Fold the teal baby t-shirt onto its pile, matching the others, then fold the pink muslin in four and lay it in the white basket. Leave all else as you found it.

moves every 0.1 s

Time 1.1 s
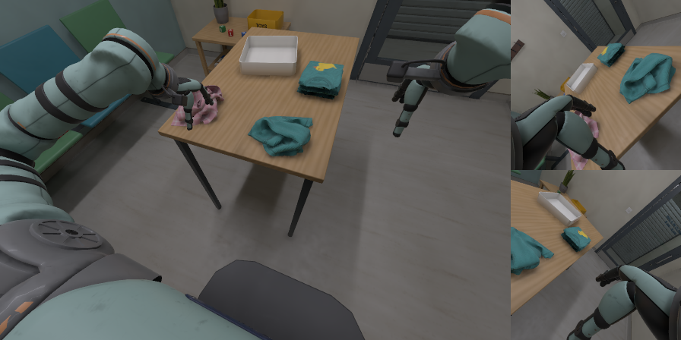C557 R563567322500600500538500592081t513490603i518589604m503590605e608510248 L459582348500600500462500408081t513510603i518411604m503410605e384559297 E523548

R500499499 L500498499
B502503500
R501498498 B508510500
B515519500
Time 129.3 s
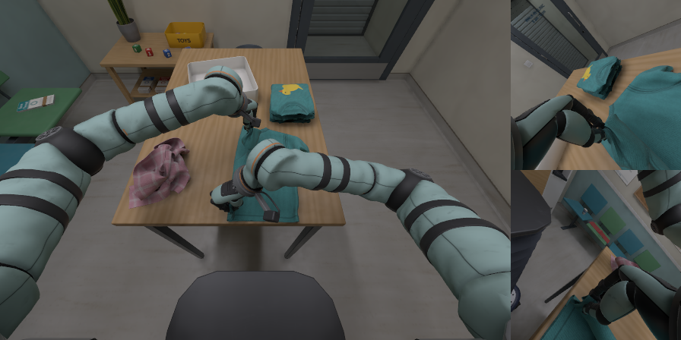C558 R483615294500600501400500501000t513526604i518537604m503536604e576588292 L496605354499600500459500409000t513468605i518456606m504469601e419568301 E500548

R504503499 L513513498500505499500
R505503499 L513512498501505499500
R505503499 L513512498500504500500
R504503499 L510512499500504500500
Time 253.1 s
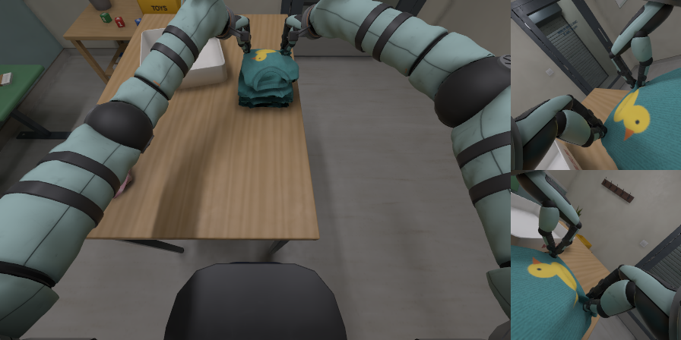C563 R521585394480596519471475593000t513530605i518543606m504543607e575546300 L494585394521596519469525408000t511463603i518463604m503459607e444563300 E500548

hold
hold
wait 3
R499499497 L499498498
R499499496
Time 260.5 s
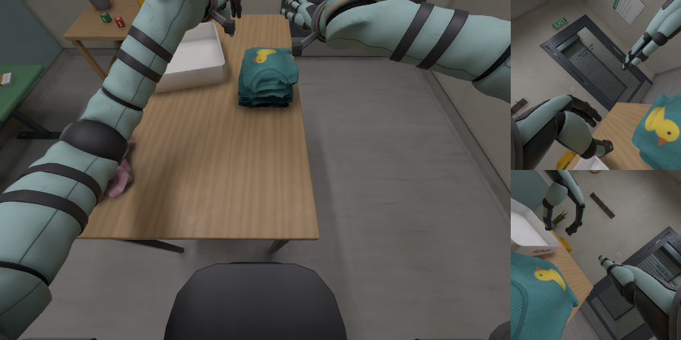C563 R526570378493590544477456587025t547587563i523621582m503628586e594539293 L486565387519588543471547417034t512484605i518438605m503437606e429570297 E500548

R493510480499506495500t501500499
R493509480498506495500t501500500
R492510480498506495500t500500499
R492510481499505494500t499500500
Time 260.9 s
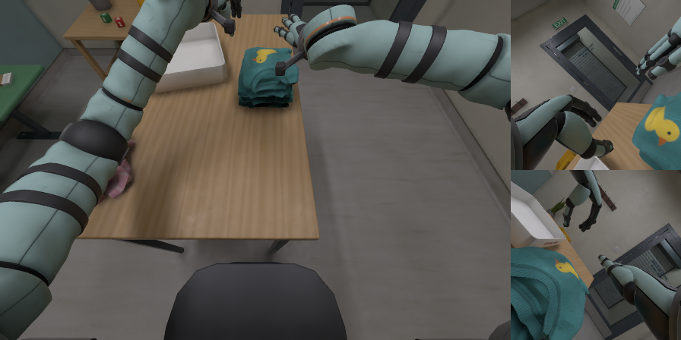C563 R523576369504591542483459590025t548587562i523621582m503628586e592540294 L486565387519588543471547417034t512484605i518438605m503437606e429570297 E500548

R494512484499504495500
R496514490t495502500e494505503
R497515494t501500500
R498515495t499501500
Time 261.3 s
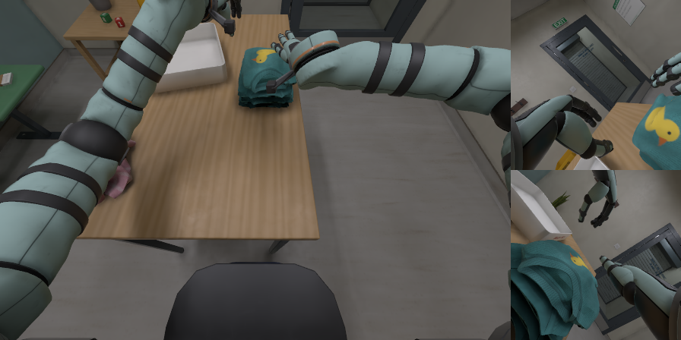C563 R522582365508591541484460590024t545588562i523621582m503628586e590543295 L486565387519588543471547417034t512484605i518438605m503437606e429570297 E500548

R499516495t501500500
R498515495t501500500
R498513496
R499509497t499500500
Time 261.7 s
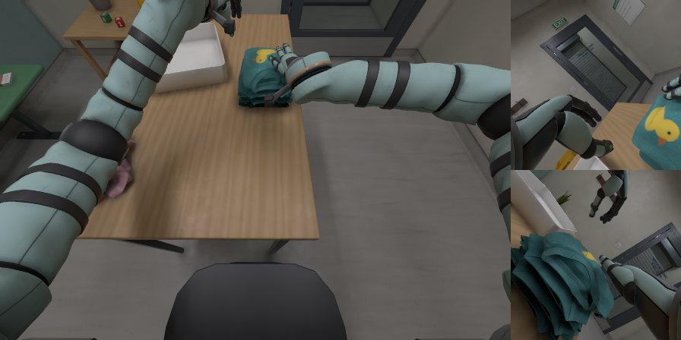C563 R521589364508591541484461590025t547588562i523621582m503628586e590547295 L486565387519588543471547417034t512484605i518438605m503437606e429570297 E500548

R500507498t501499500
R500506499t500499500
R500506499t501500500
R500506499
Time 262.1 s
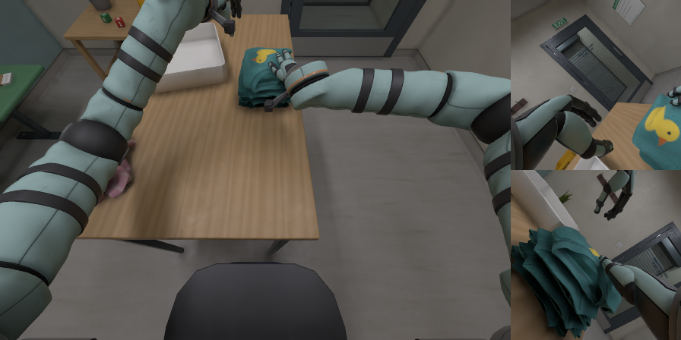C563 R521593364508591541484461591025t547587562i523621582m503628586e590549295 L486565387519588543471547417034t512484605i518438605m503437606e429570297 E500548

R500506499
R500506499
R499504498
R498501497e497499502
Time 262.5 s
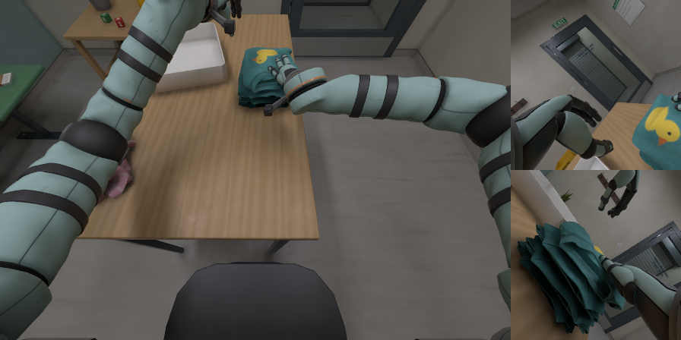C563 R521596363508591541484461591025t547588562i523621581m503628586e589551295 L486565387519588543471547417034t512484605i518438605m503437606e429570297 E500548

R497499496
R496498496
R496498496
R497499496
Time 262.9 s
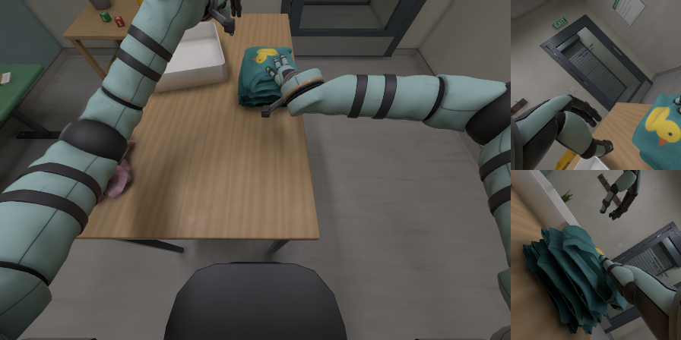C563 R519595362508591541484461590025t547588562i523621581m503628586e589550296 L486564387519588543471547417034t512484605i518438605m503437606e429570297 E500548

R497499496
R497499496
R498496497
R499493498
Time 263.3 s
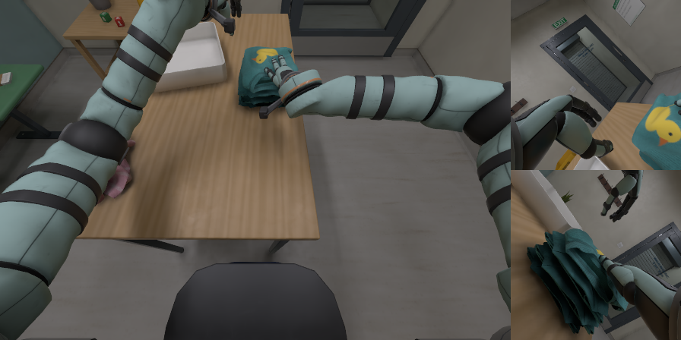C563 R518595361508591541484461590025t547588562i523621581m503628586e588551296 L486564387519588543471547417034t512484605i518438605m503437606e429570297 E500548

R499490498
R500489499
R500490499
R500490499
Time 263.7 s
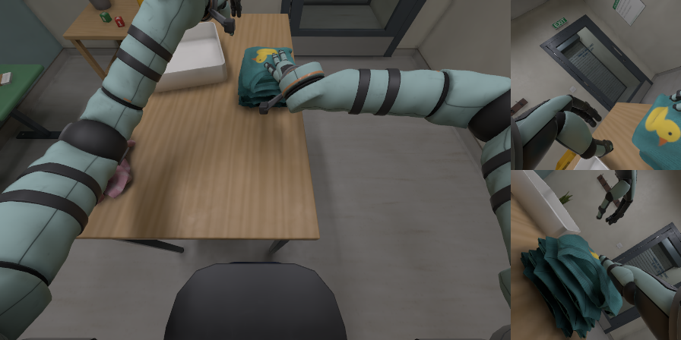C563 R518592361508591541484461591025t547588562i523621581m503628586e588549296 L486564387519588543471547417034t512484605i518438605m503437606e429570297 E500548

R500488498
R501485497
R502482496
R502481496
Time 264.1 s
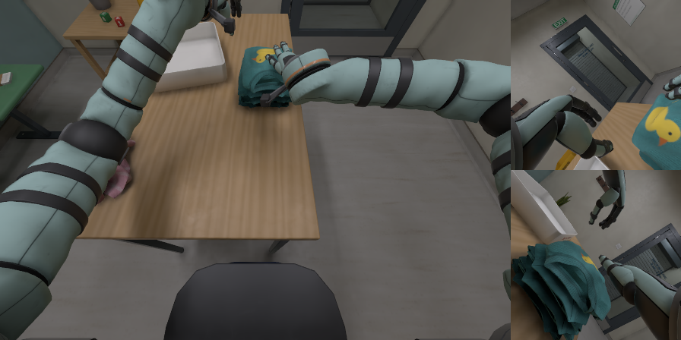C563 R519585360508591541484461590025t547588562i523621581m503628586e589546296 L486564387519588543471547417034t512484605i518438605m503437606e429570297 E500548

R502481496e502488499
R502482496
R502481496
R503482496
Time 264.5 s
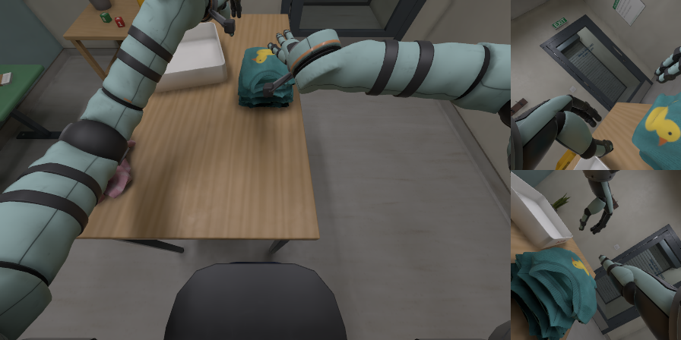C563 R520577359508591541484461590025t547588562i523621581m503628586e591541295 L486565387519588543471547417034t512484605i518438605m503437606e429570297 E500548

R502485497
R500492498
hold
hold
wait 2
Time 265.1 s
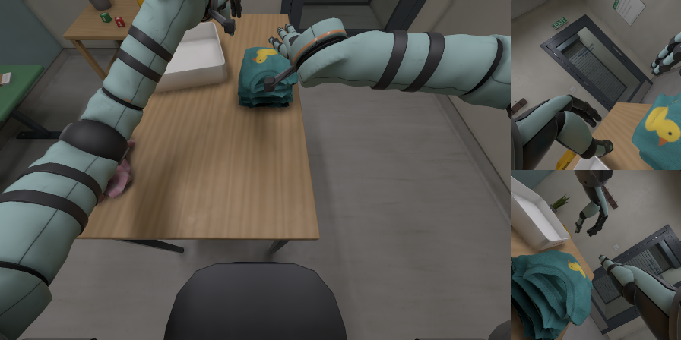C563 R520575359508591541484461590025t547588562i523621581m503628586e591539295 L486565387519588543471547417034t512484605i518438605m503437606e429570297 E500548

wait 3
Rt503498501i500498502
Rt515484510i498492509m500495505
Rt518460525i497485514m500485512
Rt501436537i496478517m500473516
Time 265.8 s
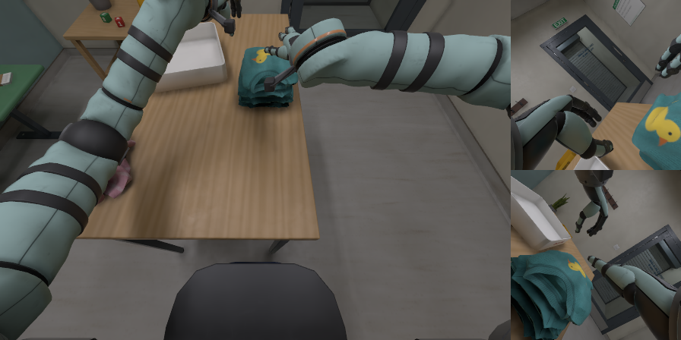C563 R520575359508591541484461590037t563565577i520610592m503619594e591539295 L486565387519588543471547417034t512484605i518438605m503437606e429570297 E500548

Rt466423534i497477514m500472513
Rt450437520i498483509m500478508
Rm500486503
Rt478481498
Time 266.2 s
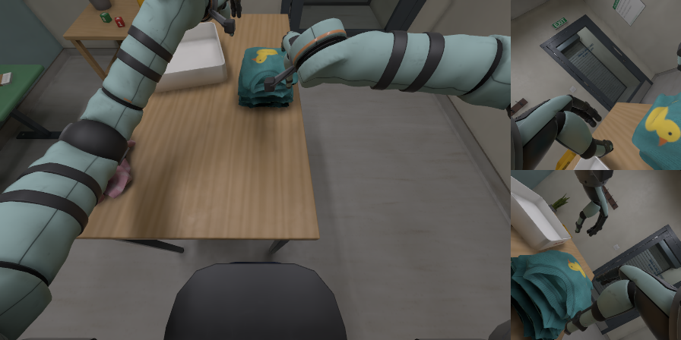C563 R520575359508591541484461590081t521498606i518589604m503593605e591539295 L486565387519588543471547417034t512484605i518438605m503437606e429570297 E500548

Rt492492497
R500496499 L500495498
R500489498e499505498 L500488498501500500500e502490498
R500481498t499500500e498505495 L499480497e504480494
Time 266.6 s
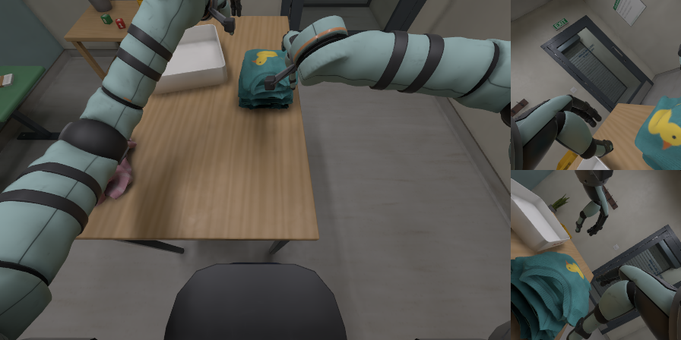C562 R520574360508591541484461591081t513489603i518589604m504590605e591542295 L486564388519588544471548417034t512484605i518438605m503437606e430571298 E500548

R500474497501500500500e496499492 L500474496e507473492
R500471496e495496492 L500471496e509471493
R500474498e494495493 L500473498e508472494
R500479500e494494493 L500479500500500500500e507474494
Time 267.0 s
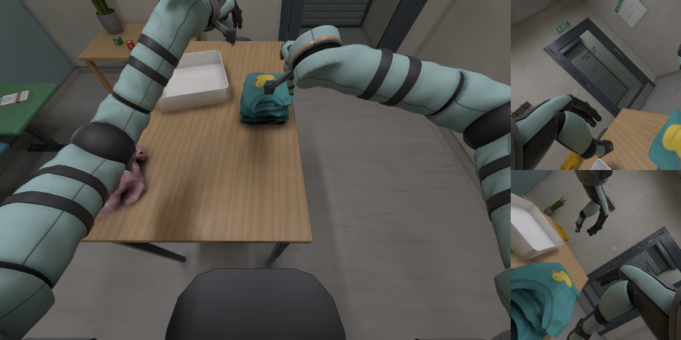C559 R520574365508591541484460590081t513490603i518589604m504590605e590550298 L486563394520588544471548417034t512484605i518438605m503437606e432569302 E500548

R500481501e494492493 L500481500e507475494
R500480500e494491493 L499480499e506474493
R500480498e494491493 L499480498e506474493
R499479498e493491493 L500479498e507473494
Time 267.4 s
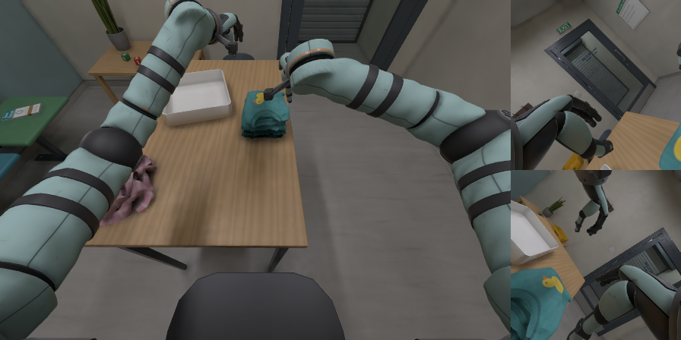C556 R520577372509591541484460590081t513490603i518589604m504590605e588558301 L486566400519588544471548417034t512484605i518438605m503437606e434571305 E500548

R499481499e493491493 L500480499e508474494
R500482499e493492493 L500481500e508474495
R500482499e492494493 L500482500e507475495
R500484500e491497493 L499484499e507476495
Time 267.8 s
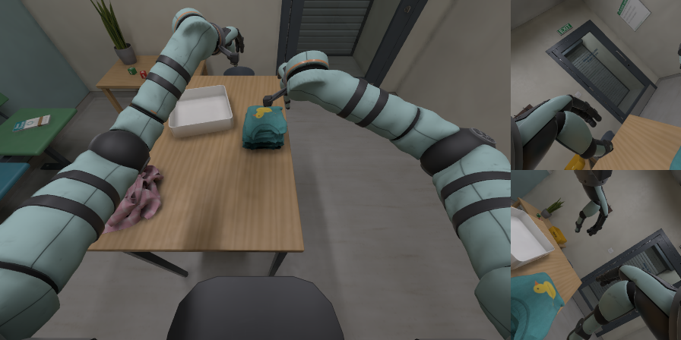C554 R520579377508591541484460590081t513490603i518589604m504590605e585565303 L486569405520588544471548417034t512484605i518438605m503437606e437570307 E500548

R499488500500500500500e490500492 L499488499e508478494
Re490507494 L500495499499500500500e507486496
R500499499500500500500 Le505495499
hold
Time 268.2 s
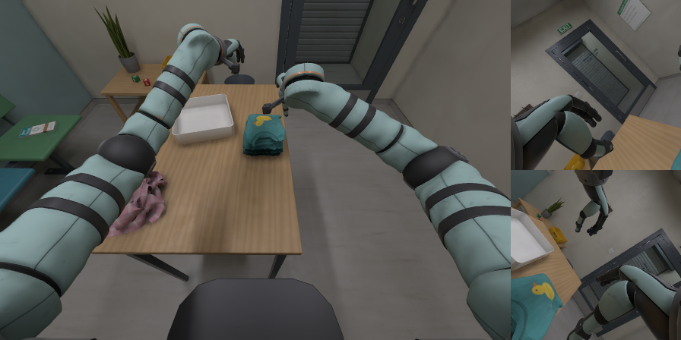C553 R520583380508591541484461591081t513490603i518589604m504590605e582572303 L486572408520588543471547417034t512484605i518438605m503437606e439569308 E500548

R500497500
hold
Rt500503501i500499500m500498500
R503498491499499500500t500508501i500493501m500492500 L493500487t500503500i500497500m500497500
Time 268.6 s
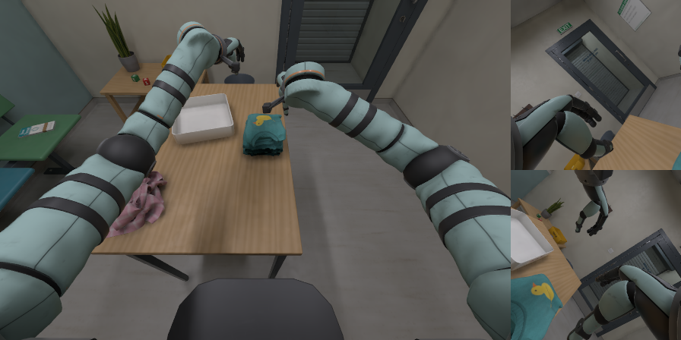C553 R520583379508591541484461591081t513490603i518588605m504589605e582571302 L486572408520588543471547417034t512484605i518438605m503437606e439569307 E500548

R507501484498498501500t500513502i500488501m500487501 L484505473498501501500
R509503480498497502500t500511501i500491500m500487501 L478508465497502501500
R509503479498496502500t500508500m500487500 L477508464497502501500
R509504479497496502500t500504499i500494499m500488500 L478508464497501501500
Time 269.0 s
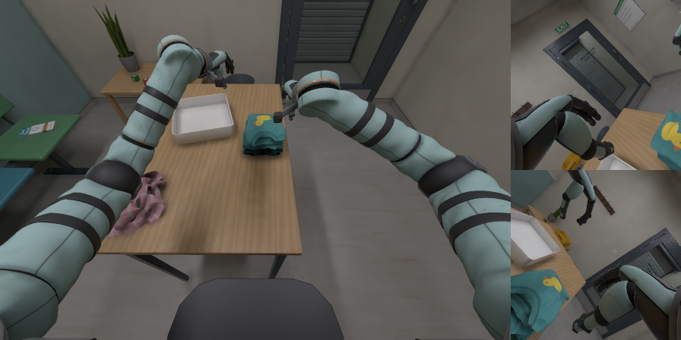C553 R524585372504592539481463591059t513504606i518576606m504575606e589574299 L478576395519589540469545416039t512487605i518435605m503434606e429581302 E500548

R510504480497496502500t500503498i500491499m500495499 L478509464496501501500
R510504480497496501500t500508499i500491500m500495500 L478509465496501502500
R510504479497496501500t500505500i500498500 L478509465496502502500
R509503479497496502500t499500500i500499500m500500501 L478509465496502501500
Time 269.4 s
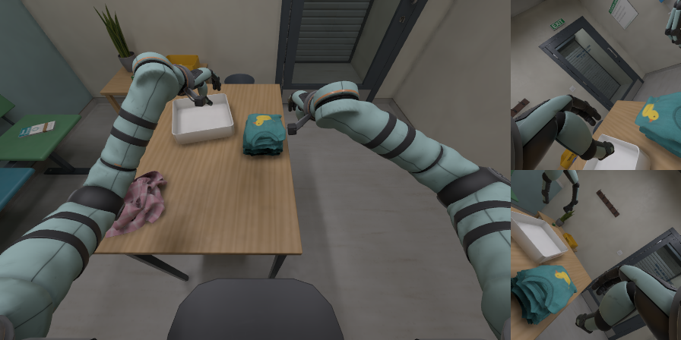C553 R529588362499594534475466591045t513510605i517568605m504566605e597576294 L467581378518592535466539415040t512487605i518435605m503434606e418590294 E500548

R509503480497496502500t500503500i500498500m500499500 L478509464496501501500
R510504480497497501500t500510499i500493499m500497499 L478509464496501501500
R510504480497497501500t501500500i500499500m500499500 L478509464496502502500
R509504480497496502500t500501500 L478509465496502502500
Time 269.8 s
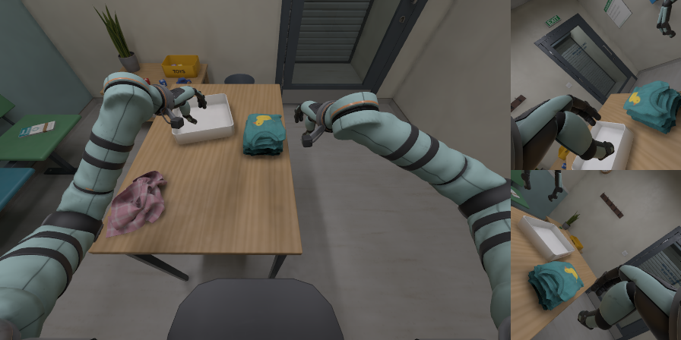C553 R533590354495595531471469591039t513514604i517564605m504565605e605576288 L458586363516594531464535413040t512487605i518435605m503434606e407596284 E500548

R509504479497496502500 L478509465
R510504480497496502500i500501500 L478509465497501501500
R510504480497496502500 L478509464496502501500e478505473
R510504480497496501500 L478508464496502501500e479504471
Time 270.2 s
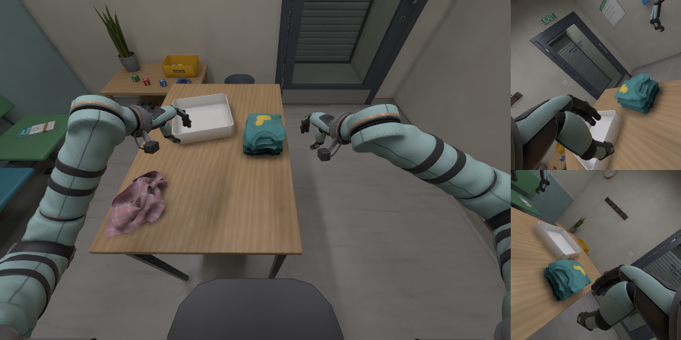C553 R537592345491596526467472590041t513513604i518566605m504566606e612576281 L448590348516595527462531413040t512487605i518435605m503434606e397600272 E500548

R510504480497496501500 L478509465496501502500e479502469
R510504480497496502500 L478509465496501502500e480500467
R509504480497497502500 L478509465496502501500e481500466
R506502485498498501500 L485506475497501501500
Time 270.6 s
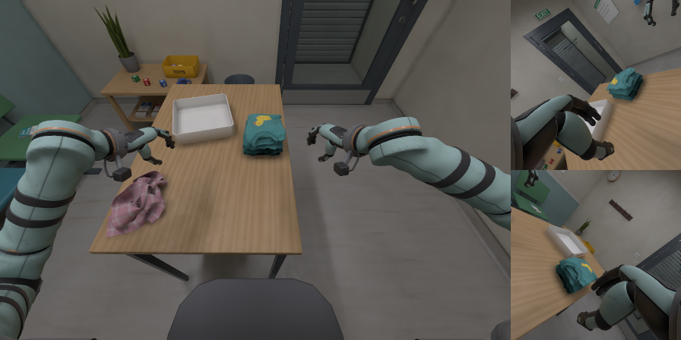C553 R541595337487597522463475589041t513513604i518566605m504566606e619574273 L439595334514596522460526412040t512487605i518435605m503434606e388601257 E500548

L494502489
hold
hold
hold
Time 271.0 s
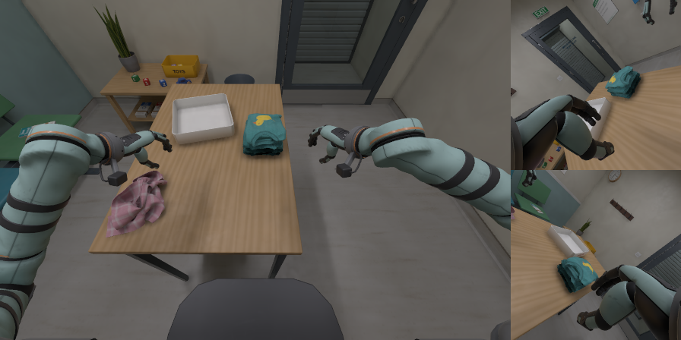C553 R541595336487597521462475589041t513513604i518566605m504566606e620574272 L438595332514597521460525412040t512487605i518435605m503434606e386600255 E500548

hold
B500501500
B498507500
R500499499 B494518500
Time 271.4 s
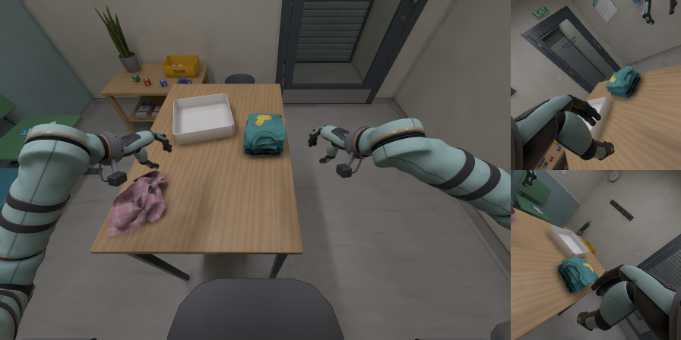C553 R540595336486597521462475589041t513513604i518566605m504566606e619574272 L438595332513597521460524412040t512487605i518435605m503434606e385600254 E500548

B490529500
B487538500
B485547501
B483554501
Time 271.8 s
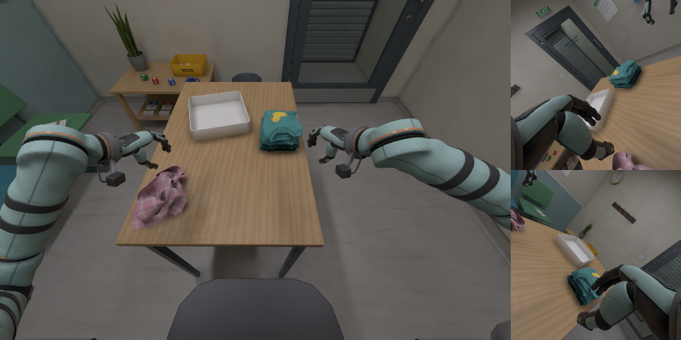C553 R540595336487597521462475589041t513513604i518566605m504566606e622574273 L438595332513597521460525412040t512487605i518435605m503434606e388600255 E500548

B481558500
B480561500
B480562501
B480561501
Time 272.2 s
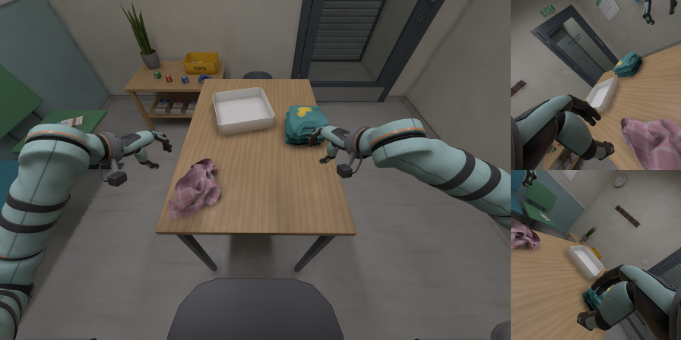C553 R541595336487597521462475589041t513513604i518566605m504566606e623574273 L438595332514597521460525412040t512487605i518435605m503434606e390600256 E500548

B481557501
B483551501
B486544500
B489535500
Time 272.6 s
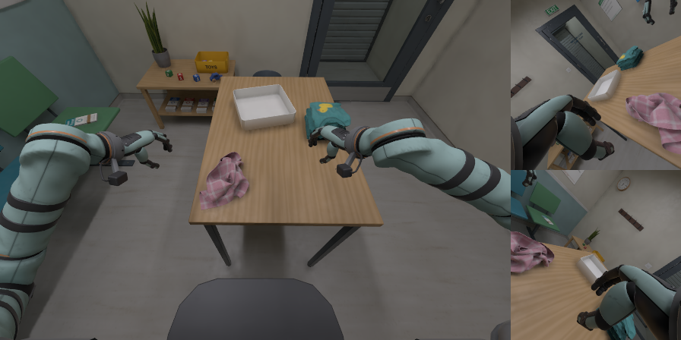C553 R542595336487597521462475589041t513513604i518566605m504566606e624574273 L439595333514597521460525412040t512487605i518435605m503434606e390600256 E500548

B492525500
B495514500
hold
hold
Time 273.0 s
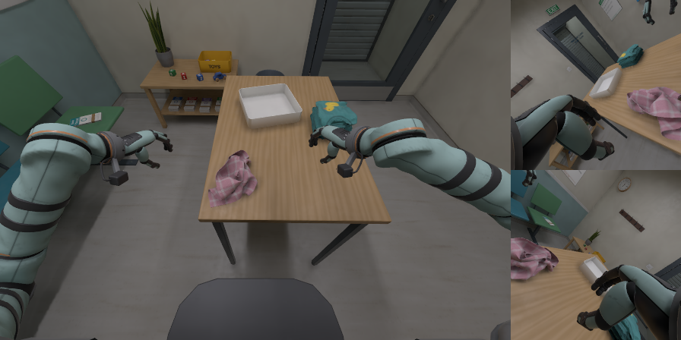C553 R542595336487597521462475589041t513513604i518566605m504566606e622574272 L439595333514597521460525412040t512487605i518435605m503434606e388600256 E500548

hold
hold
hold
hold
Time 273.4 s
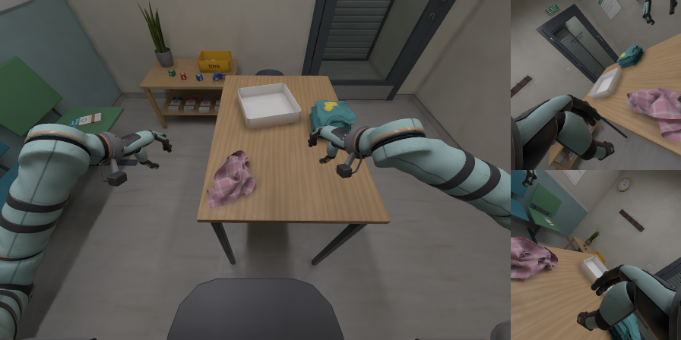C553 R541595336487597521462475589041t513513604i518566605m504566606e620574272 L438595332514597521460525412040t512487605i518435605m503434606e386600255 E500548

hold
hold
hold
hold
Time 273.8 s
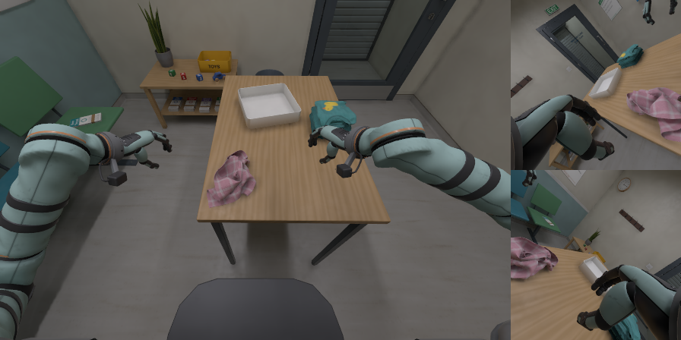C553 R541595336487597521462475589041t513513604i518566605m504566606e620574272 L438595332514597521460525412040t512487605i518435605m503434606e386600255 E500548

R486501505501494499500t500502500i500499500m500499500 L506507496499502501500t501495500i500505500m500505500
R472504511502488497500t500508499i500495499m500497499 L513515493497503502500t501490499m500504499
R467505514502487497500t500503500i500498500m500498500 L515519492496503503500t500497500i500502500
R467504515502487497500t500508499i500495500m500496499 L516519492496504503500t500495499i499503499m500503499
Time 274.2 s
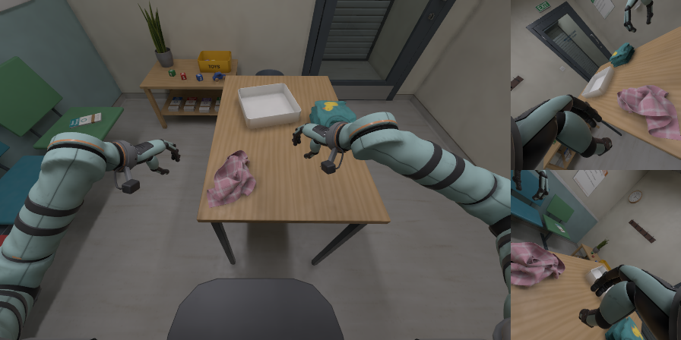C553 R532597340487597521450475583033t513518604i517563605m504564605e614577279 L443601330511598517456520412029t513480604i518439605m503438605e388602255 E500548

R467504514502486497500t500497500i500501500m500499500 L516518491496504502500t500502500i500501500m500501500
R467504513502486498500i500501500m500501500 L516518491496503502500e510509500
R468504513502486498500m500501500 L516518491496504503500e511510501
R468505513503486497500 L516518492497504503500
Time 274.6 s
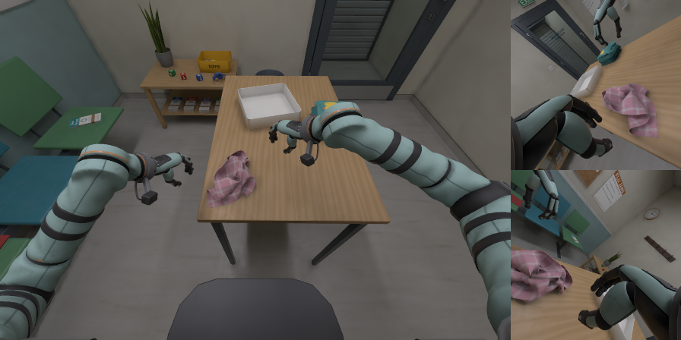C553 R515600348487597521431476568036t513515604i518563605m504563605e603579289 L450611326508599510450512414030t513482604i518440605m503439605e392606255 E500548

R469509514503487497500 L514519494497502502500
R470512515502488497500 L513520495497501502500
R471513516501489497500 L513521495497502502500
R472513515502489497500 L512521495497502503500
